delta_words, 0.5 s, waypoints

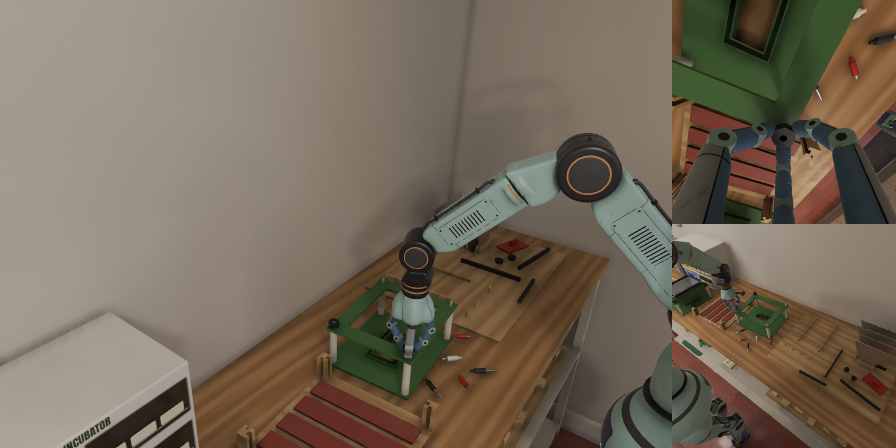R 179 775 969, 0 100 1, 77 0 -64, 21, tips 0 -19 146, 17 9 146, -15 8 146. Base. Camera 1739, 1 44 90, 100 -2 0

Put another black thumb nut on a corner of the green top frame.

R right 4 down 2 away 1 close 15t500512494i489492494m512490493 B500500500
